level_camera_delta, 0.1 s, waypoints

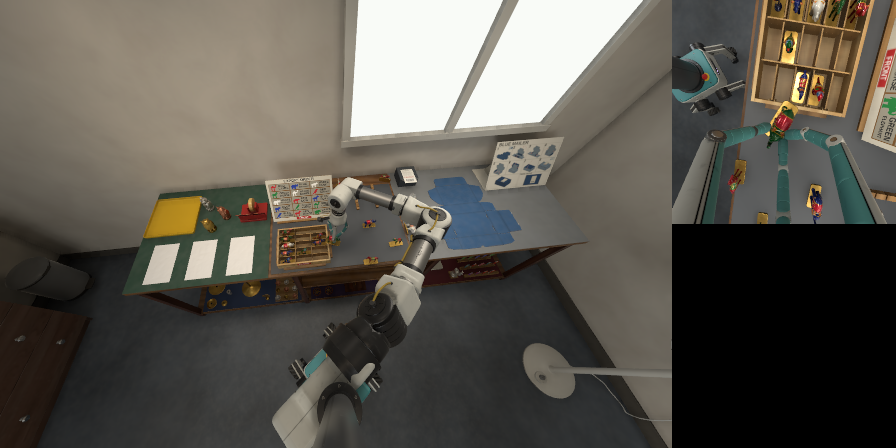R -4 991 540, -6 100 -5, 23 6 97, 15, tips 0 -29 203, 5 3 200, -6 2 199. Base. Head -44 58. Camera 1141, 0 85 52, 100 0 0

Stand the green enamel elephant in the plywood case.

R438509454499464501485t500509498i496493498m502497499 B500499500 E501500
